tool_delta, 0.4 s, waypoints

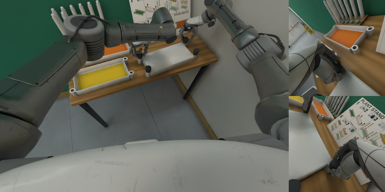R 270 519 703, -1 100 0, -87 0 50, 29, tips 15 28 134, 26 74 136, 7 72 135, -11 43 71. L -28 518 565, 1 100 1, 100 -1 0, 30, tips 15 -27 134, 26 -72 136, 6 -73 135, -11 -43 71. Base. Head -6 61. Camera 589, 0 88 48, 100 0 0

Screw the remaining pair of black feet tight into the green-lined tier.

R502498501500500529482t502523493i498489497m499489496r500500497 L500500500500500529482t502482496i499508497m500507498r500500497 B500500500
